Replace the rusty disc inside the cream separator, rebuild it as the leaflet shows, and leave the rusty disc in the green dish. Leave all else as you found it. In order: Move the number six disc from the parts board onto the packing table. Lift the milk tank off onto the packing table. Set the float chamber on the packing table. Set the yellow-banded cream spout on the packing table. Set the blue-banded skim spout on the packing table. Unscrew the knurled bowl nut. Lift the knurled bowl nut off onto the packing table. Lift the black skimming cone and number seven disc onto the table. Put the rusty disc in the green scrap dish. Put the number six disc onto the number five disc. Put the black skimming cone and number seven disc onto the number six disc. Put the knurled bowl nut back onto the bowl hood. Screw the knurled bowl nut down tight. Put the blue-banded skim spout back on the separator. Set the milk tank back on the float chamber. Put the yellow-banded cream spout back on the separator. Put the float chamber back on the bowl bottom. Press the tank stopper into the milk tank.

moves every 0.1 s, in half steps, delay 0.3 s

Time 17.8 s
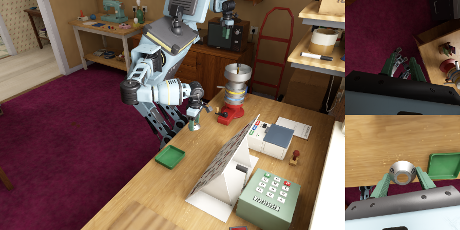C536 R522701505500600500456500410065e444642498 L591648701500600500531500405036e542599760

hold
hold
hold
hold
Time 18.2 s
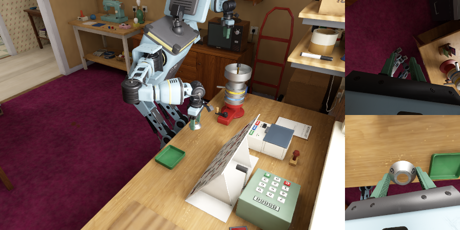C536 R523701506500600500456500410065e446642499 L592648702500600500531500405036e543599761

R502484510500480500500
R506468522500458500500
R514470549500434500500
R520482574502416501500
